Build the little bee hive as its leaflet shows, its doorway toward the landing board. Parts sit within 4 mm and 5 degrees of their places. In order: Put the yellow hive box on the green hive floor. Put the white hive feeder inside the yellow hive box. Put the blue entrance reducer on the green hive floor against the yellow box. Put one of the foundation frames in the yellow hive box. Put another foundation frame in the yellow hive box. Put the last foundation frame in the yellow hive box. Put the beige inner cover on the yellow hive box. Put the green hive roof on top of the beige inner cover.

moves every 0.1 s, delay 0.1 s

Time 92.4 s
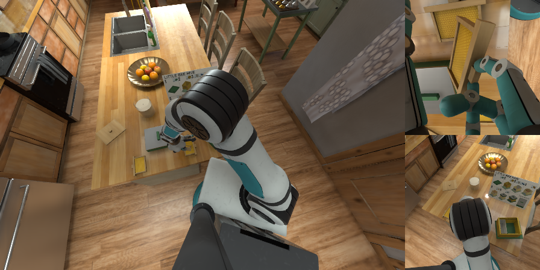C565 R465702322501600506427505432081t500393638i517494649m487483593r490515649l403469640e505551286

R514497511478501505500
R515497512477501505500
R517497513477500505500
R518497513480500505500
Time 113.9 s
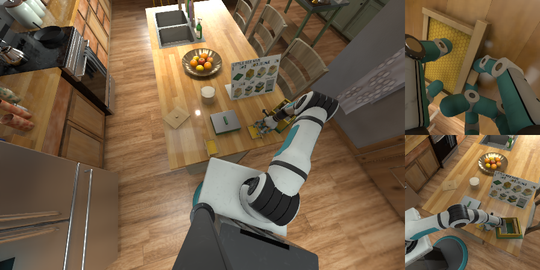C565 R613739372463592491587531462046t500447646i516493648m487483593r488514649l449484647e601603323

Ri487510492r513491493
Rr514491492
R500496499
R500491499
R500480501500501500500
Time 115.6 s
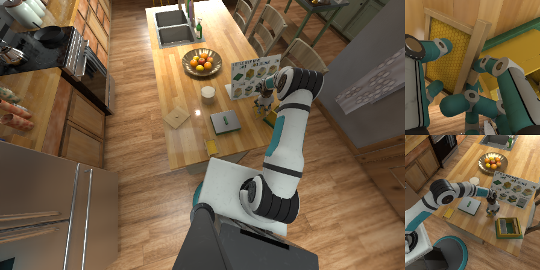C565 R616710405538592502579469447045t500447646i517493648m487483593r489514648l449484647e575583329

R500501521502501471500
R501503520502500471500
R501505519502500472500
R501508518502500475500
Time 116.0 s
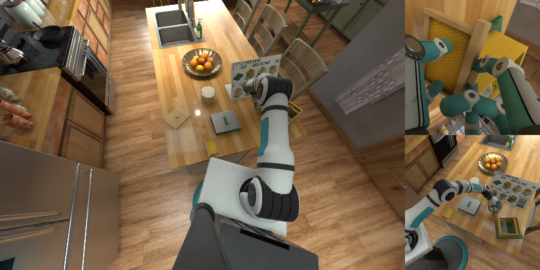C565 R617710415573569504559441445045t500447646i517493648m487483593r489514648l449484647e564597336

R502510515501500479500
R502512510501500484500
R501513506501500489500
R501512503500500493500
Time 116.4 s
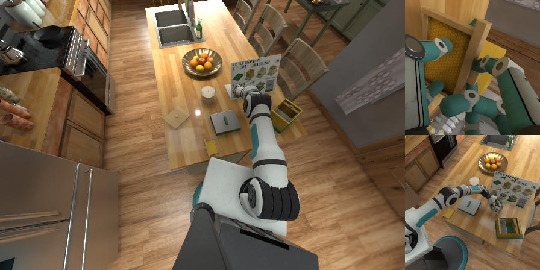C565 R618714422589546505540428443045t500447646i517493648m487483593r489514648l449484647e558620338

R502511501500499495500
R501508499
R501505498
hold
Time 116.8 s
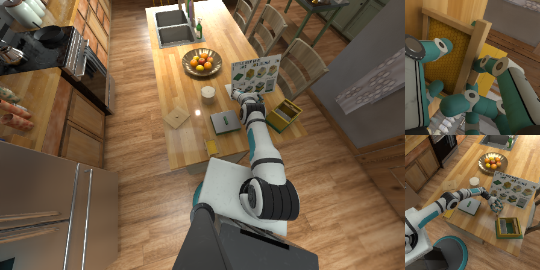C565 R618718423591541505536426443045t500447646i517493648m487483593r489514648l449484647e557633337

hold
hold
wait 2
R501499497
hold
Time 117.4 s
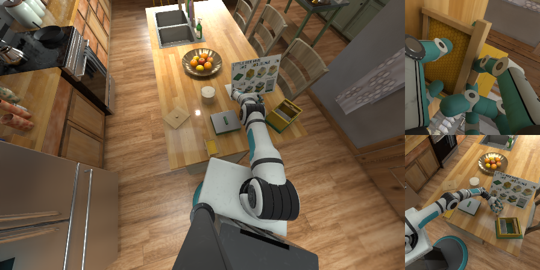C565 R618719423591541505536426443045t500447646i517493648m487483593r489514648l449484647e557634337

R501498498
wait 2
R501501498
R500504498500500499500
R500505498
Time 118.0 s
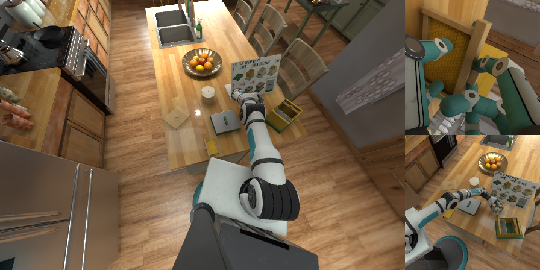C565 R618719423591541505536426443045t500447646i517493648m487483593r489514648l449484647e557634337

R500504498
hold
hold
hold
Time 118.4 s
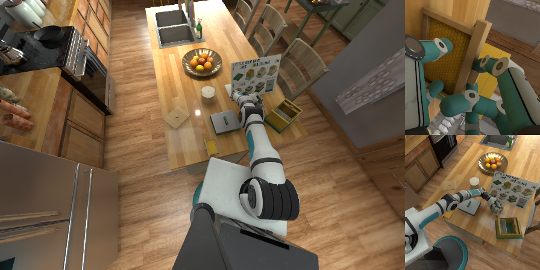C565 R618721423592540505536426443045t500447646i517493648m487483593r489514648l449484647e557638336

Ri507498500r496506500
hold
Ri507498500r496506500
Ri507498499r495506499
Ri507498500r496506500
hold
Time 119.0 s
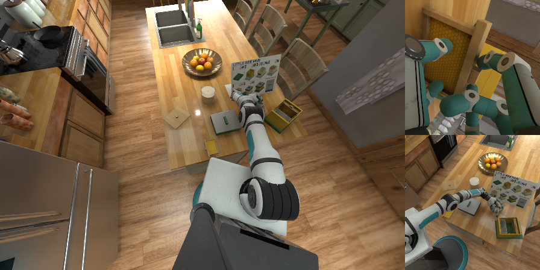C565 R618721423592540505536426443050t500447646i524491647m487483593r485519647l449484647e557638336

Ri503500500r498503500
hold
Rr500501499
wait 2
R501499498500500502500
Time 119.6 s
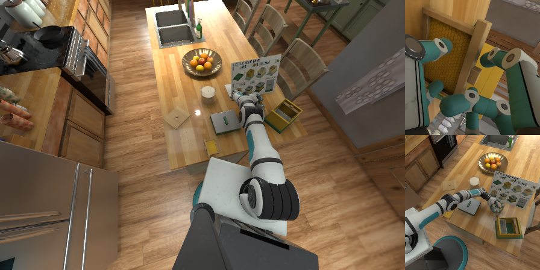C565 R618721423592540505536426443054t500447646i529491647m487483593r482524647l449484647e557638336

R501498498500500505500
R501496499500500511500
R502495499499501518500
R503494498499501524500
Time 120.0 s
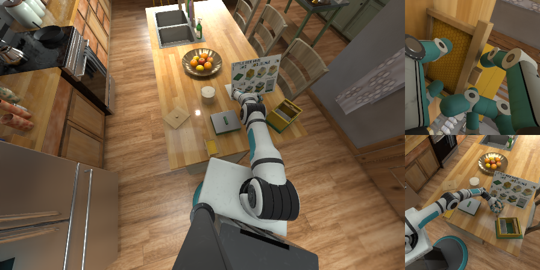C565 R618721423588548505542429444054t500447646i529491647m487483593r482524646l449484647e558631337

R503494498499500527500
R504494498499500527500
R504495498499500525500
R503496499499500521500
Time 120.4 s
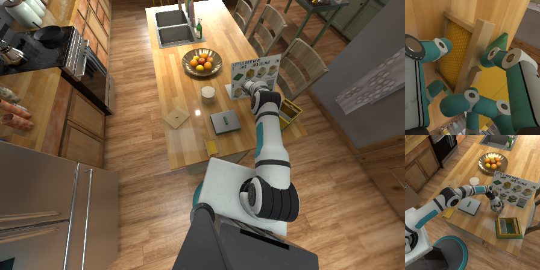C565 R618720423564577504565448445054t500447646i529491647m487483593r482524646l449484647e566614337

R503497499499500517500
R502498499500500512500
R501498499500500507500
hold
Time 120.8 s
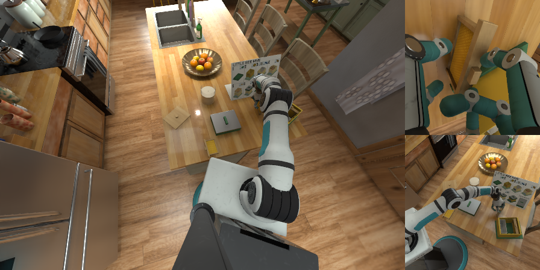C565 R618720423543590503576466445054t500447646i529491647m487483593r482524646l449484647e572610336

hold
hold
Rt500512500i493502501r504494501l510503500
Rt500516501l509503501
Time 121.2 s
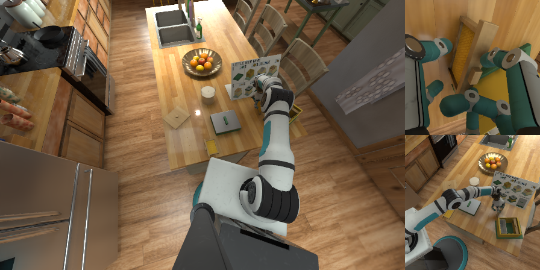C565 R618720423540591502577467445054t500447646i529491647m487483593r482524646l449484647e573610336

Rt500516501i493502501r504494501l509503501
Rt500516500i493502500r504494500l509503501
R501499498i493502500r505494500l510503500
Ri493502500r505493499l511503499
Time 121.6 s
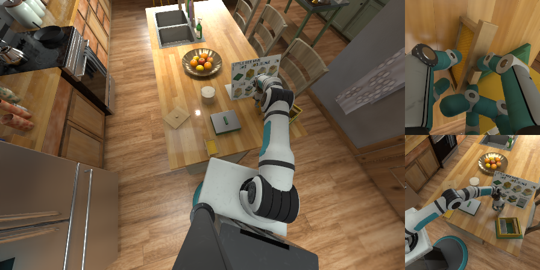C565 R618720423541591503577467445035t500467647i522493649m487483593r487518648l461487648e573610336

Ri493501500r504494499l511503499
Ri491501498r507491497
Ri491501497r508491496
Rr510490494
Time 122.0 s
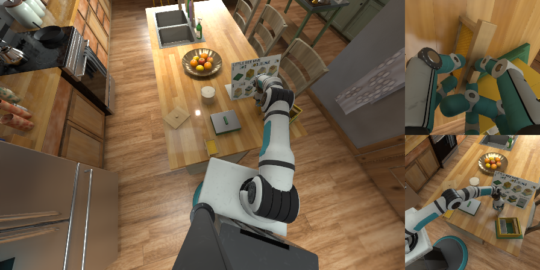C565 R619719424541591503577467445030t500471647i518494650m487483593r488515649l472490647e573610336

Rr511489492
Ri492502497r512489492
Rr513490492
R501496498
R501491498
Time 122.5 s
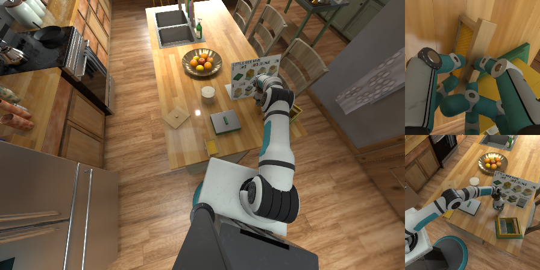C565 R619719424541591503577467445029t500471647i518493650m487483593r489513649l473491647e573610336

R501482499
R500477498
R500480498
R501488498
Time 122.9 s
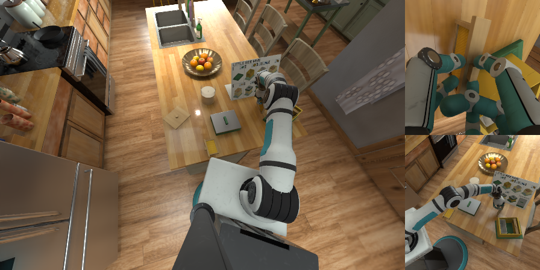C565 R618712423541591503577467445027t500471647i519490651m487483593r492512648l473491647e573604335

R501494499
hold
hold
hold
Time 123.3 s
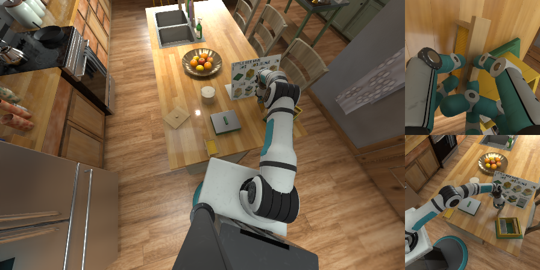C565 R619710423540591502577467446027t500471647i519490651m487483593r492512648l473491647e573602335

R501493498
R501485498
R502472498500499500500
R504461497501496500500
R508452494502492501500
